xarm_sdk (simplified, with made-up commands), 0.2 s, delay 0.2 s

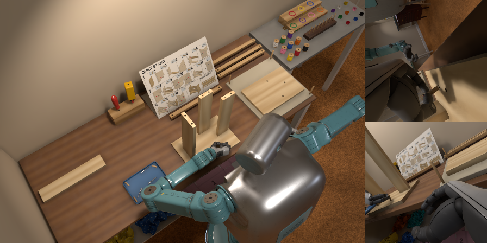R 220 -321 837, 7 96 -26, 100 -7 0, 38, tips 15 20 124, 21 73 125, 4 73 126. L 385 -65 862, 67 -56 -48, 65 75 4, 0, tips 18 -37 106, 19 -54 108, 7 -45 63. Base. Camera -157 521 2397, 43 -28 -86, -57 -82 -2
right.set_servo_cartesian([220.2, -321.4, 837.5, 179.8, -75.0, 86.4])
right.set_gripper_position(338)
right.move_thumb(15.4, 20.0, 124.0)
right.move_index(21.2, 73.3, 125.2)
right.move_middle(4.0, 72.9, 125.7)
left.set_servo_cartesian([384.8, -65.3, 862.3, 175.1, 61.1, 134.8])
left.set_gripper_position(0)
left.move_thumb(18.1, -36.6, 106.3)
left.move_index(18.8, -54.0, 107.8)
left.move_middle(6.8, -44.8, 62.7)
base.move(0.0, 0.0, 0.0)

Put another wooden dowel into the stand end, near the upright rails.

right.set_servo_cartesian([220.2, -321.3, 837.6, 179.7, -75.0, 86.4])
right.set_gripper_position(336)
right.move_thumb(14.7, 20.4, 124.0)
right.move_index(21.2, 73.2, 125.2)
right.move_middle(4.1, 72.0, 125.6)
left.set_servo_cartesian([384.4, -64.9, 857.6, 175.2, 61.2, 134.9])
left.move_thumb(18.4, -41.7, 104.4)
left.move_index(20.1, -49.0, 104.7)
left.move_middle(6.7, -44.8, 62.6)
base.move(0.0, 0.1, 0.0)
